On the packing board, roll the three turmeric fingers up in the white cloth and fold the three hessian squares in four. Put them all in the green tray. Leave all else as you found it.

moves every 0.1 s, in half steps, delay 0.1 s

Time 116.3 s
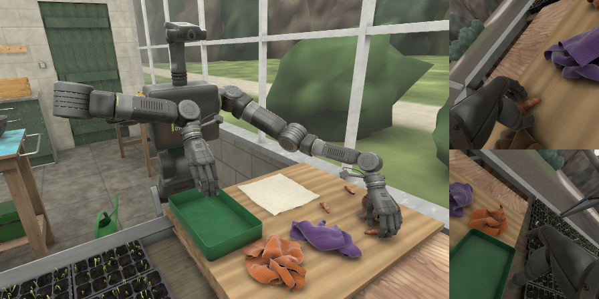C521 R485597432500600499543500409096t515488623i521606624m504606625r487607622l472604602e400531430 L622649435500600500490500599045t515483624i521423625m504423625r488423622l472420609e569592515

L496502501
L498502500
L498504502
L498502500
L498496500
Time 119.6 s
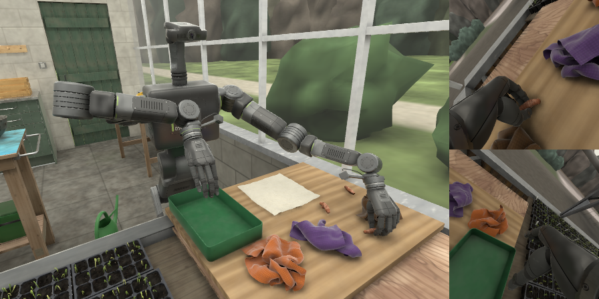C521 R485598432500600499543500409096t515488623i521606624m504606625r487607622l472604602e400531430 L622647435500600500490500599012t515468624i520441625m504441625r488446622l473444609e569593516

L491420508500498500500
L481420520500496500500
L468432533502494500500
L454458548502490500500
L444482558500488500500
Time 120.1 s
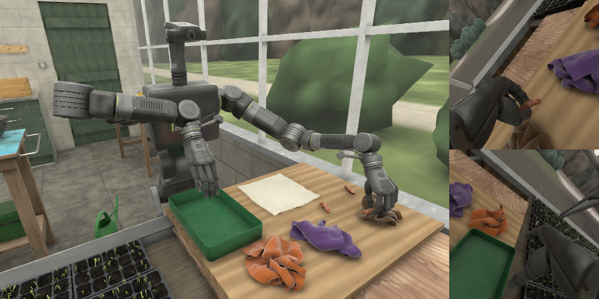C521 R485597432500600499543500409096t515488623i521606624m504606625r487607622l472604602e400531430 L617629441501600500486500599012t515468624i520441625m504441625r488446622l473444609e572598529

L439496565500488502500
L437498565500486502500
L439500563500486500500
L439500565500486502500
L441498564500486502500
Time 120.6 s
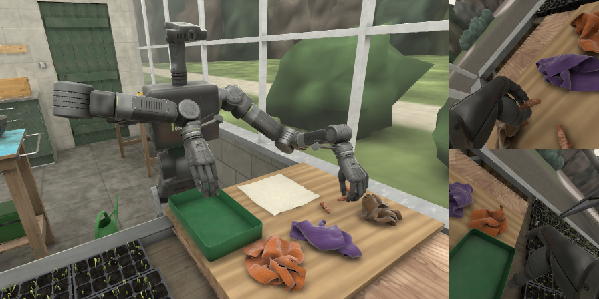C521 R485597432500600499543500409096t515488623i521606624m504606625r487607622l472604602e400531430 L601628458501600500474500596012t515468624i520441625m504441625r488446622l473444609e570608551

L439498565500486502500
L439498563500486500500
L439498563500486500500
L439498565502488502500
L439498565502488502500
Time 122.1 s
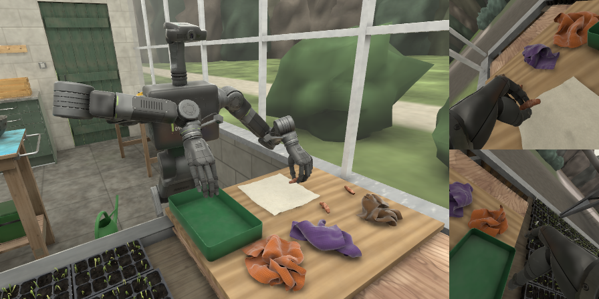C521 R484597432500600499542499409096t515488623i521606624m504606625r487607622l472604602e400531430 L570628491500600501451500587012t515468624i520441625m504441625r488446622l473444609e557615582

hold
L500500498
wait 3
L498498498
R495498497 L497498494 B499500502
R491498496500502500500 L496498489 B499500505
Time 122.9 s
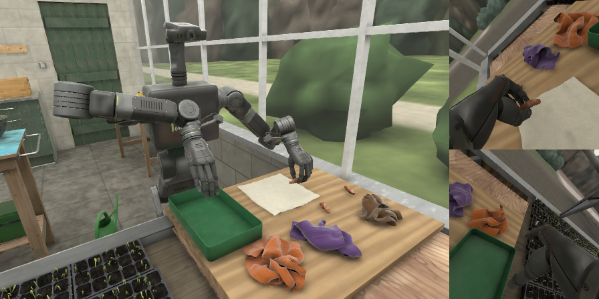C521 R484597432500600499543499410096t515488623i521606624m504606625r487607622l472604602e400531430 L570629490500600501451500587012t515468624i520441625m504441625r488446622l473444609e557615581

R489498494500504500500 L495498485500502500500 B498500507
R486500491500504500500 L494498481500504500500 B498500509
R484500489500504500500 L493496477500506498500 B497500511
R479498488500506500500 L493496473500506498500 B496500513
R477498486500506500500 L490498467500506500500 B495501515
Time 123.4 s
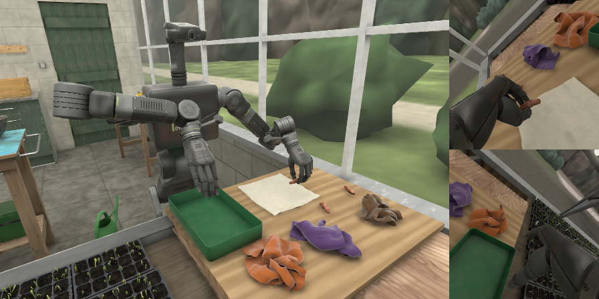C521 R484598432500600499542500409096t515488623i521606624m504606625r487607622l472604602e400532429 L570629490501600501451500587012t515468624i520441625m504441625r488446622l473444609e557616581

R477498486500506500500 L489498465498506500500 B496501516
R475498485500508500500 L488498462498508500500 B495500518
R474498481500508500500 L488498458500508500500 B495500519
R470498479500508500500 L487496454500508500500 B494500521
R470498479500508500500 L487498454500508500500 B494500522
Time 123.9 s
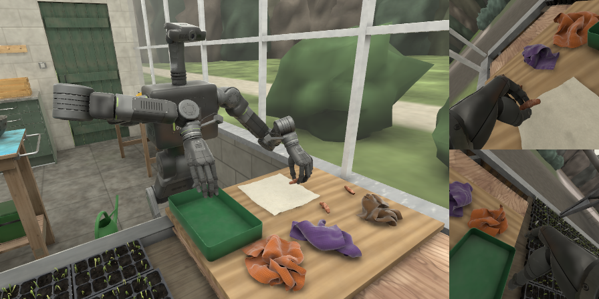C521 R484597432500600500542500409096t515488623i521606624m504606625r487607622l472604602e400533428 L570628490500600501451500587012t515468624i520441625m504441625r488446622l473444609e556617580

R468498480500510500500 L486498452500510500500 B493500523
R468498480500510500500 L486496452498510500500 B494501522
R468500480500510500500 L486498452498508500500 B494501523
R470500479500510500500 L488500451500508500500 B494500523
R470498479500510500500 L486498452500510500500 B493500523
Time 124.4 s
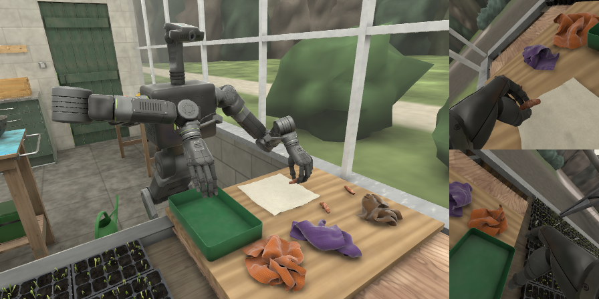C521 R484598432500600500542500409096t515488623i521606624m504606625r487607622l472604602e400534427 L570629490500600500450500587012t515468624i520441625m504441625r488446622l473444609e552618579

R468498480500508500500e473498505 L484496450500510498500 B493500523
R468498482498508500500 L485496454500510498500 B494500523
R470498481498508500500 L487498456498508500500 B494500522
R472498481500508500500 L489500455498508500500 B494501521
R474498483500508500500 L490498457500508500500 B494501519
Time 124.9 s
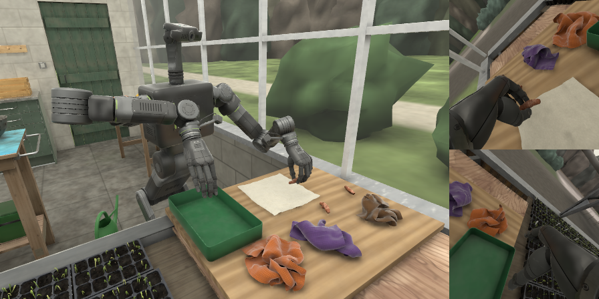C521 R484598431500600499542499409096t515488623i521606624m504606625r487607622l472604602e400535427 L569629490500600500451500587012t515468624i520441625m504441625r488446622l473444609e548618579

R475498487500508500500 L491496463500508500500 B495500518
R477498486500508500500 L490498467500506500500 B496500517
R479498488500506500500 L490498469498506500500 B496500515
R484498489500504500500 L493498473498506500500 B496500513
R484498493500504500500 L496498478500504500500 B497500511
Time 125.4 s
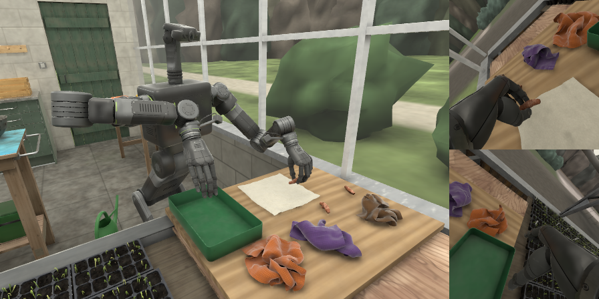C521 R484597431500600499542499409096t515488623i521606624m504606625r487607622l472604602e400536426 L569629490500600500451500587012t515468624i520441625m504441625r488446622l473444609e545617579

R487498494500504500500 L495498483500504498500 B498500509
R491498496500504500500 L495498487 B498500507
R493498497 L498498492 B499501505
R496498499
hold
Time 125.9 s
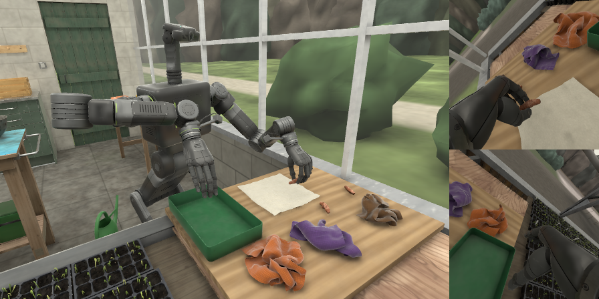C521 R484597432500600499542499409096t515488623i521606624m504606625r487607622l472604602e400537426 L569628490501600500450500587012t515468624i520441625m504441625r488446622l473444609e544617579

Lt500490497i500508497
hold
hold
hold
L492502512
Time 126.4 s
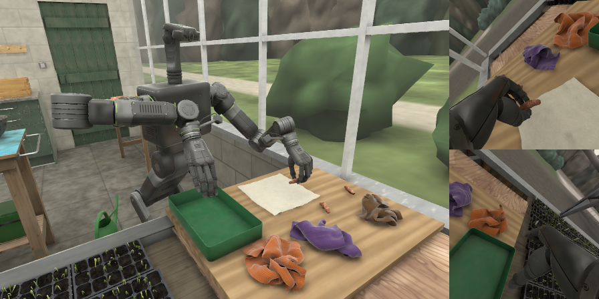C521 R484597431500600499542499409096t515488623i521606624m504606625r487607622l472604602e400537426 L570628490501600500450500587012t514469624i521442625m504441625r488446622l473444609e544617579

L482508524
L473516538
L464518548
L461520550
L461522552500500502500
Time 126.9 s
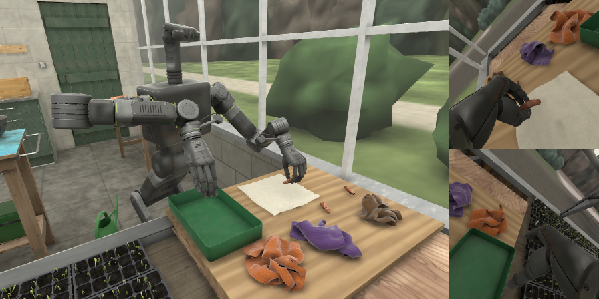C521 R484597431500600500542500409096t515488623i521606624m504606625r487607622l472604602e400537426 L563632498501600500450501587012t514469624i521442625m504441625r488446622l473444609e540621590

L463522550
L464524548
L470534543
L476544535
L484540521
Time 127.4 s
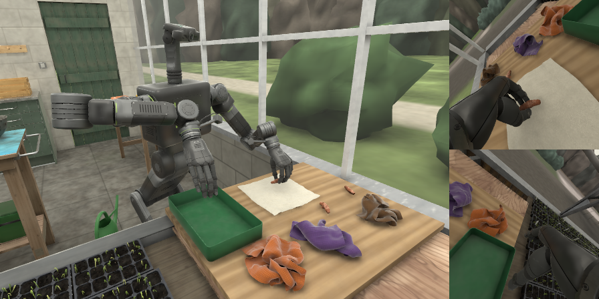C521 R484597432500600499542499409096t515488623i521606624m504606625r487607622l472604602e400537426 L554641511500600500450500587012t514469624i521442625m504441625r488446622l473444609e532623605

L494526511
L499514504
hold
hold
hold
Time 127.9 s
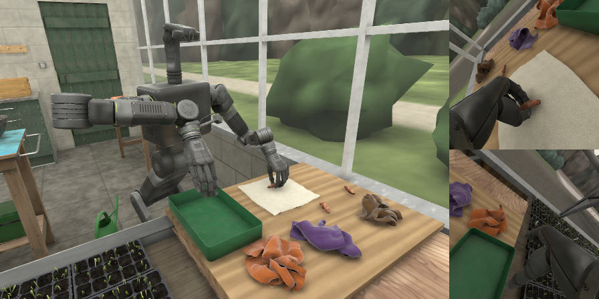C521 R484597432500600499542499409096t515488623i521606624m504606625r487607622l472604602e400537426 L552646513500600500450500587012t514469624i521442625m504441625r488446622l473444609e530624607

Lt502490497i500506498
hold
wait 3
L500500502
L500504502
L500506500
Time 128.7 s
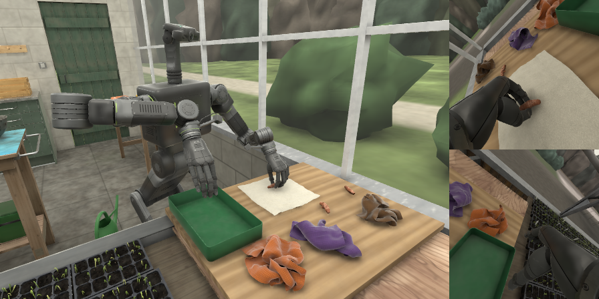C521 R484597432500600499542499409096t515488623i521606624m504606625r487607622l472604602e400537426 L552646513500600500450500587012t515469624i521442625m504441625r488446622l473444609e530624608

L500506500
L500506500
L500506500
L500506500
L500504500
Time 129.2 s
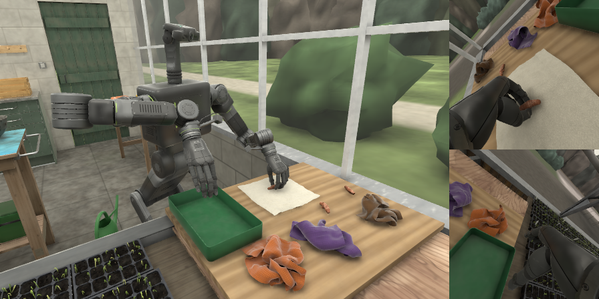C521 R484597432500600499542499409096t515488623i521606624m504606625r487607622l472604602e400537426 L552648513500600500450500587012t515469624i521442625m504441625r488446622l473444609e529624608

L500502500
L500502500
hold
hold
hold
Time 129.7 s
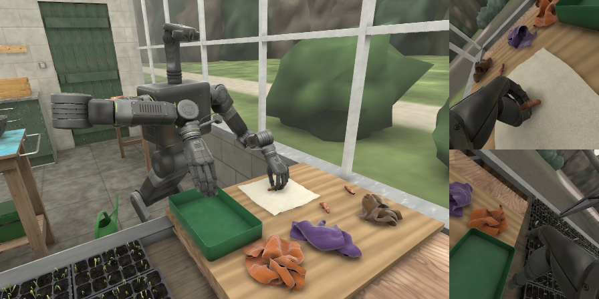C521 R484597432500600499542499409096t515488623i521606624m504606625r487607622l472604602e400537426 L552649513500600500450500587012t515469624i521442625m504441625r488446622l473444609e529624608

Lt501495499i500503499m500502500
Lt500499500i500501500m500501500
Lt500501500i500499500m500499500r500499500l500499500
Lt500501500i500498500m500498500r500498500l500498500
Lt500502500i500498500m500497500r500497500l500497500
Lt500502500i500497500m500497500r500496500l500496500
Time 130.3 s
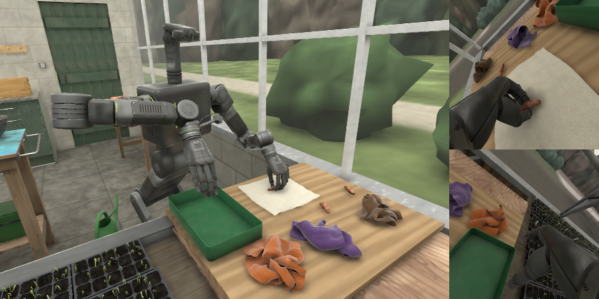C521 R484597432500600499542499409096t515488623i521606624m504606625r487607622l472604602e400537426 L552649513500600500450500587016t514471624i521440625m504439625r488445622l473442609e529624608

Lt500507500i500491500m500491500r500489500l501492500
Lt500505500l500488500
Li500494500r500491500l500489500
Lr500494500
Lt501500500
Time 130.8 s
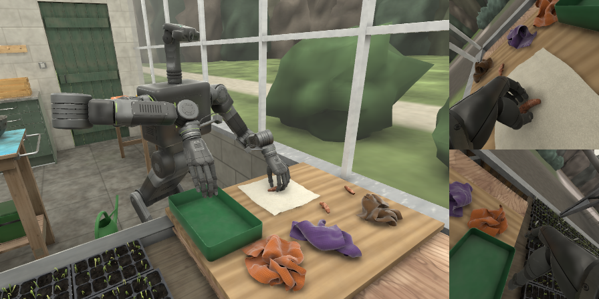C521 R484597432500600499542499409096t515488623i521606624m504606625r487607622l472604602e400537426 L552649513500600500450500587031t514477624i521431625m504430625r488432622l473429609e529624608

hold
hold
hold
L498480502t500505500i500494500m500494500r500494500l500494500
L500460500498498500500t500506500i500493500m500493500r500493500l500493500
L512450489498492500500
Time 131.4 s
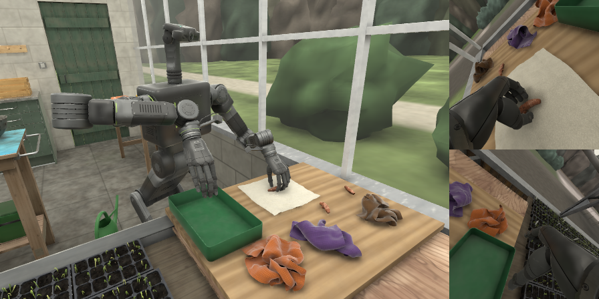C521 R484597432500600499542499409096t515488623i521606624m504606625r487607622l472604602e400537426 L552646513500600500450500587037t515479624i521427625m504427625r488426622l473424610e530624607

L522452479500486502500t500503500
L533468469500478502500
L540486464500470500500
L543494459500466500500
L545496459500466500500
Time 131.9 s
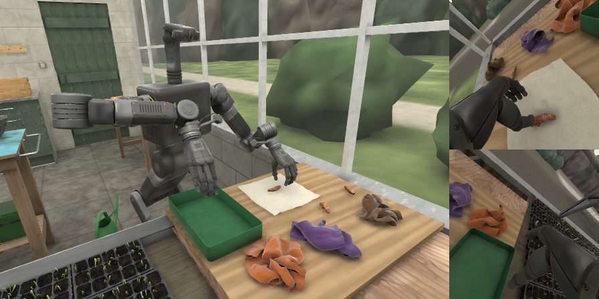C521 R484597432500600499542499409096t515488623i521606624m504606625r487607622l472604602e400537426 L560638506499600500434500575045t515483624i521423625m504423625r488422622l473421609e534625592

L546496456500466500500
L546496456500466498500
L545496459502466498500
L545496459500466500500
L545496459500466500500
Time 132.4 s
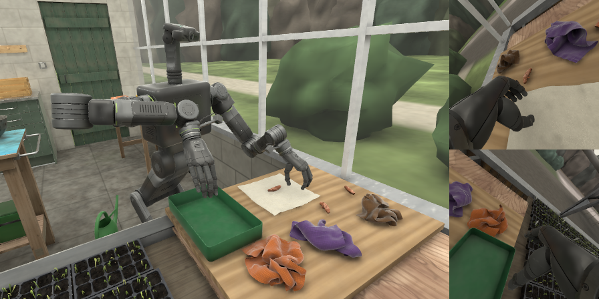C521 R484597431500600499542499409096t515488623i521606624m504606625r487607622l472604602e400537426 L573637494499600500414499550045t515483624i521423625m504423625r488422622l473421609e535623573

L547496458500466498500
L545494459500468498500
L543496459500468500500e517466442
L543496461500466500500e524456446
L544498463500466498500e516458444
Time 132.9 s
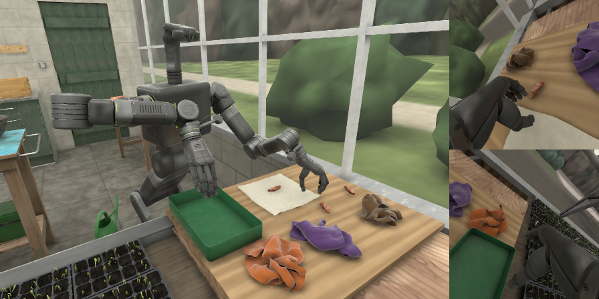C521 R484598431500600499542499409096t515488623i521606624m504606625r487607622l472604602e400537426 L586637482499600500402499521045t515483624i521423625m504423625r488422622l473421609e538615556

L538510466500466498500
L531522470500468498500
L520524480500476498500
L509520492500484500500
L502512498498492500500
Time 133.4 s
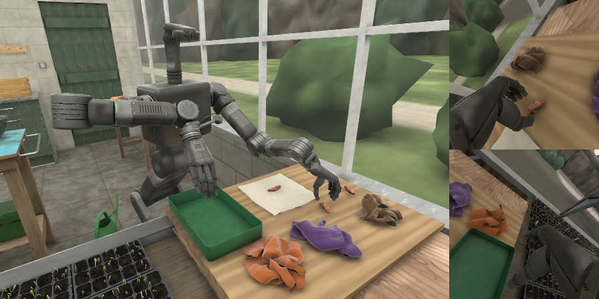C521 R484598431500600500542500409096t515488623i521606624m504606625r487607622l472604602e400537426 L594642474499600501400500493045t515483624i521423625m504423625r488422622l473421609e538608543

L500502502
hold
hold
hold
L500498502
L500506500
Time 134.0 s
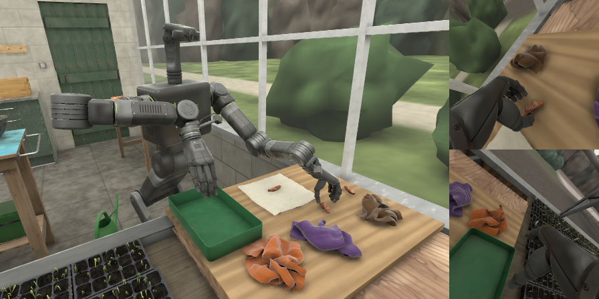C521 R484597431500600500542500409096t515488623i521606624m504606625r487607622l472604602e400537426 L594643473499600500400499491045t515483624i521423625m504423625r488422622l473421609e537608543

L500520498500498498500
L499526496
L499522496
L500514500
L498510502
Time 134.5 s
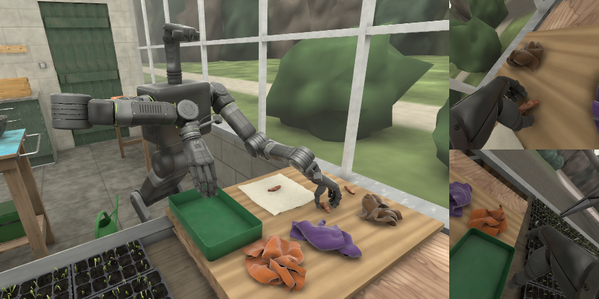C521 R484598431500600500542500409096t515488623i521606624m504606625r487607622l472604602e400537426 L594649472500600500400500490045t515483624i521423625m504423625r488422622l473421609e536609542

L498506502
L500502502
hold
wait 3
L499498504
L499496506
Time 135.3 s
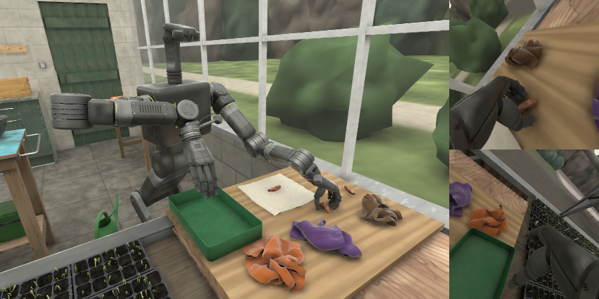C521 R484597431500600500542500409096t515488623i521606624m504606625r487607622l472604602e400537426 L594650472500600500400500490045t515483624i521423625m504423625r488422622l473421609e536609543

hold
L500498502
hold
hold
Lt500494500i500505500m500505500r500505500l500504500
hold
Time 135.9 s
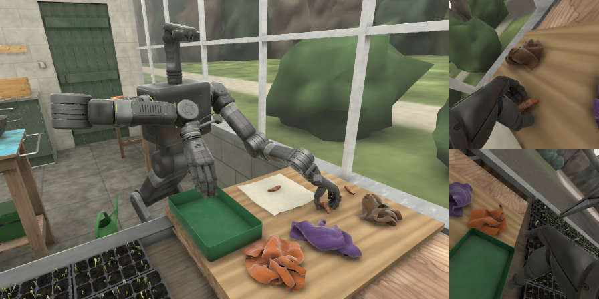C521 R484597431500600500542500409096t515488623i521606624m504606625r487607622l472604602e400537426 L594650473500600500400500490045t515483624i521424625m504423625r488423622l473421609e536609543

Li500505500m500505500r500506500
Lt500496500i500505500m500505500r500506500l500504500
Lt500496500m500505500r500506500l500504500
Lt500496500i500505500m500505500r500506500l500504500
Lt500496500i500504500m500506500r500506500l500504500
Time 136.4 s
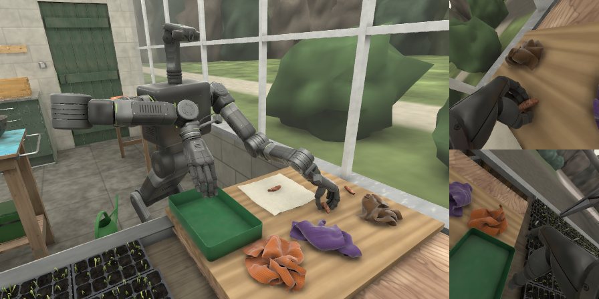C521 R484597431500600500542500409096t515488623i521606624m504606625r487607622l472604602e400537426 L594650473500600500400500490028t515475624i521432625m504432625r488433622l473428609e536609543

Lt500496500i500505500m500505500r500506500l500505500
Lt500496500i500505500m500506500r500506500l500505500
Lt500496500i500505500m500506500r500506500l500505500
Lt500496500i500505500m500506500r500506500l500506500
Lt500498500i500505500m500501500r500506500l500506500
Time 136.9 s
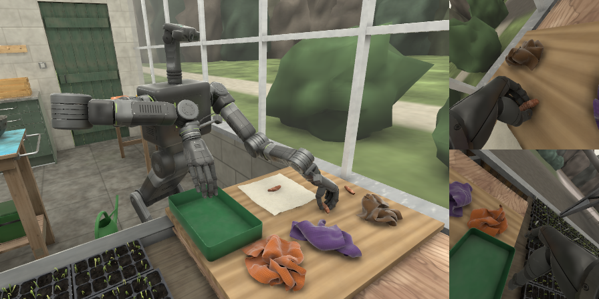C521 R484597431500600500542500409096t515488623i521606624m504606625r487607622l472604602e400537426 L594650473500600500400500490015t515470625i521439625m504440626r488442622l472435609e536609543

Li499501499m500502499r500503500l500507500
Lt500493498i499502499m500503499l500506500
Lt501488496i499504498m501504498
Lt501487496i500505498
Li500507498m501505498r500501499
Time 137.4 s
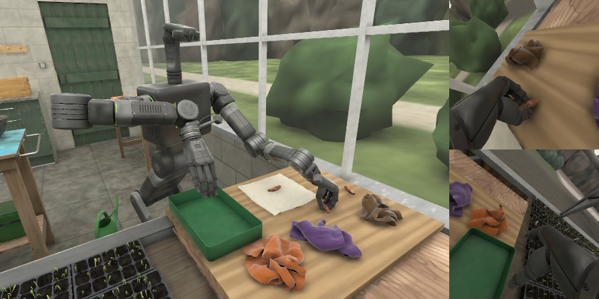C521 R484598431500600500542500409096t515488623i521606624m504606625r487607622l472604602e400537426 L594650473500600500400500490012t516468624i521440625m504441626r487446622l472444610e536609543

Lt500489497l500501500
Lr500501500
Lm500505498
hold
L499488504500502500500
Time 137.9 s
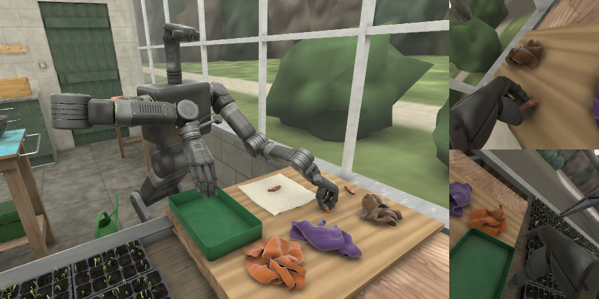C521 R484597431500600500542500409096t515488623i521606624m504606625r487607622l472604602e400537426 L594650473500600500400500490012t516468624i521441625m504441626r487447622l472445610e536609543

L495472507502504500500
L491454514500506500500
L482442522500510500500t500492498i500504499m500504498
L474448532499516496500
L466470535497524494500t500491498
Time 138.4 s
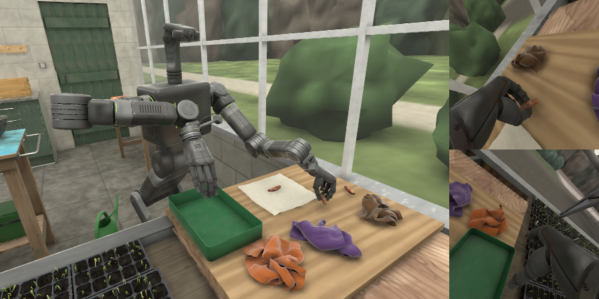C521 R484597431500600500542500409096t515488623i521606624m504606625r487607622l472604602e400537426 L590638477502600500400502499012t516468624i521441625m504442626r487447622l472445610e537612548

L461490540497530493500t500490497i499505498e502538573
L459496543497532493500t500488497i499506498
L456498545497534493500
L458498545495532493500i500506498
L458498545495530493500m500505498
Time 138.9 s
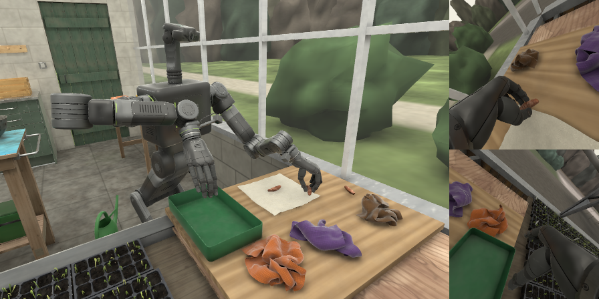C521 R484597431500600500542500409096t515488623i521606624m504606625r487607622l472604602e400537426 L579637488509599494405510528012t516468624i521441625m504441626r487447622l472445610e536622569

L458498545495530493500
L457500543494532491500t500491497i500505498m500504498
L458500545496532491500t500489496i500506498
L456498545497530493500e500496586
L456498545495530493500
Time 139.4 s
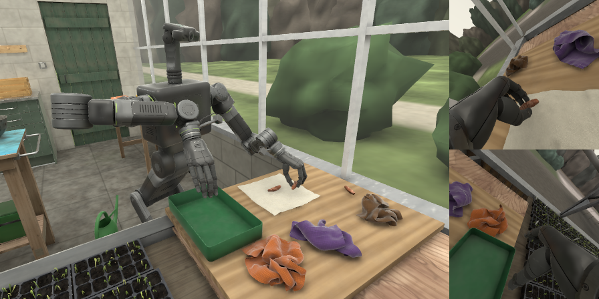C521 R484597432500600500542500409096t515488623i521606624m504606625r487607622l472604602e400537426 L567637499514598487418519554012t515468624i521441625m504442625r487447622l472445610e534624592

L458500545495532493500t500489497
L458500545497532493500
L460500545497532493500
L461500542495532493500
L461508542494530491500
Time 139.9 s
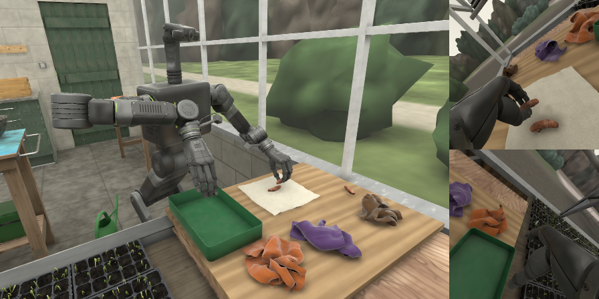C521 R484597432500600499542499409096t515488623i521606624m504606625r487607622l472604602e400537426 L556637511516596478439528575012t515468624i521441625m504442625r487447622l472445610e534617616

L463522542492526491500
L470530534490520492500
L480532524491512494500
L489524514493506497500
L497510505
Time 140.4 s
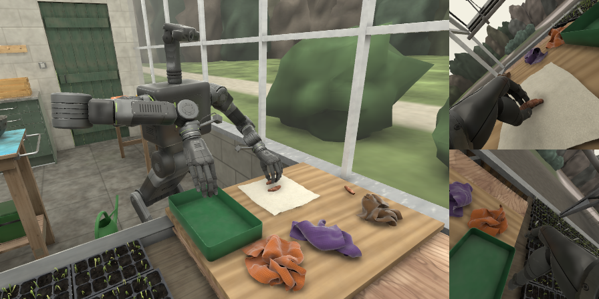C521 R484597432500600499542499409096t515488623i521606624m504606625r487607622l472604602e400537426 L549644518518593468454537581012t515468624i521441625m504442625r487447622l472445610e528611632

hold
hold
hold
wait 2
L501500496
hold
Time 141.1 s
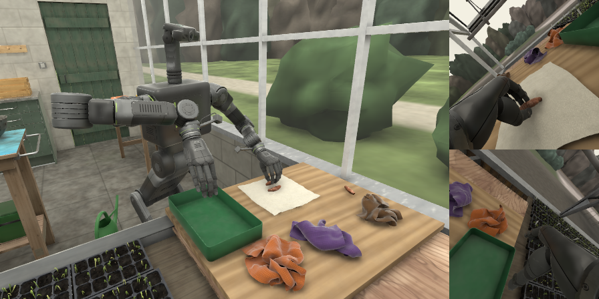C521 R484597432500600499542499409096t515488623i521606624m504606625r487607622l472604602e400537426 L549644518518593468454537581012t515468624i521441625m504442625r487447622l472445610e527611632

hold
hold
L500500500
L500502500
L500504500e502498502
L498504500e502500502
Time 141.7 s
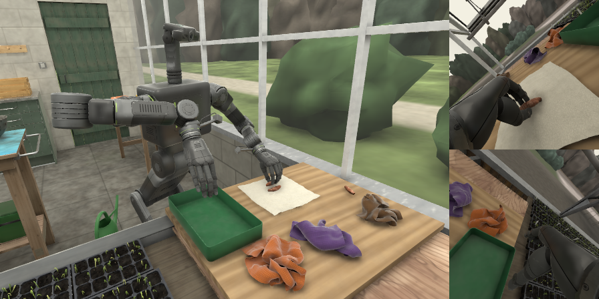C521 R484597432500600499542499409096t515488623i521606624m504606625r487607622l472604602e400537426 L549645518518593468454537581012t515468624i521441625m504442625r487447622l472445610e528611632

L500506500500500498500e498502500
L500506500
L500506500
L498508500
L500506500
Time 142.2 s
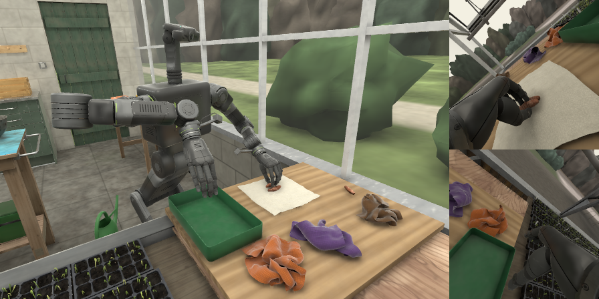C521 R484597432500600499542499409096t515488623i521606624m504606625r487607622l472604602e400537426 L549647518519593468454538581012t515468624i521441625m504442625r487447622l472445610e527612632

L500504500
hold
hold
hold
Lt500494499i500503500m500502500
Lt500499500i500501500m500501500
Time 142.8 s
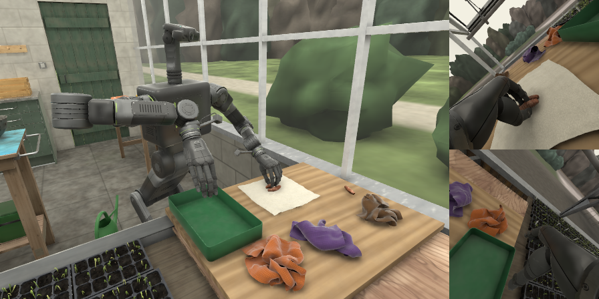C521 R484597432500600499542499409096t515488623i521606624m504606625r487607622l472604602e400537426 L549648518519593468454538581012t515468624i521441625m504441626r487447622l472445610e526612632

Lt500501500i500499500m500499500r500499500l500499500
Lt500501499i500498499m500498499r500498500l500498500
Lt500502499i500497499m500497499r500497500l500497500
Lt500502500i500497500m500497500r500496500l500496500
Lt500503500i500496500m500494500r500492500l500492500
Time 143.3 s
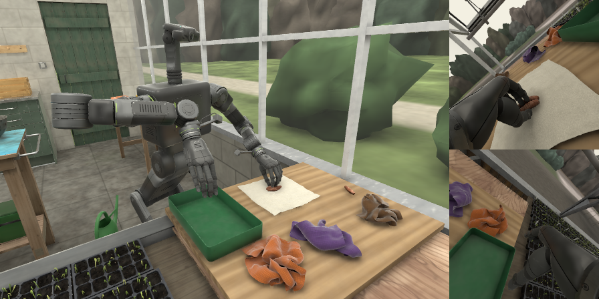C521 R484597432500600499542499409096t515488623i521606624m504606625r487607622l472604602e400537426 L549648518519593468454538581018t515471624i522438625m504438625r487444622l472442609e526612632

Li500496500r500489500l501491500
Lt500501500l501493500
Ll500495500
hold
hold
L498482500t500503500i499496500m500497500r500496500l500496500
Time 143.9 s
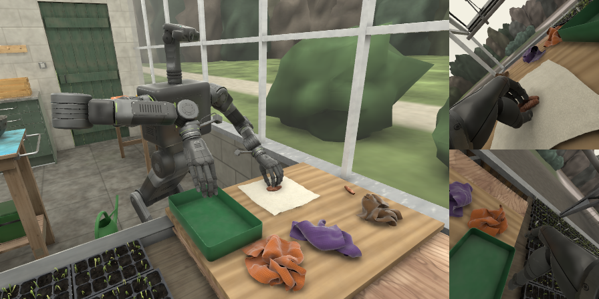C521 R484597432500600499542499409096t515488623i521606624m504606625r487607622l472604602e400537426 L549648518519593468454538581025t515473624i522434625m504433625r487433622l472431610e526612632

L500462502503498504500t500509500i499491500m500491500r500491500l500491500
L516452501505492505500t500510500i500491500m500490500r500490500l500490500
L534452497505488507500
L553468492506480509500
L569486487506472509500
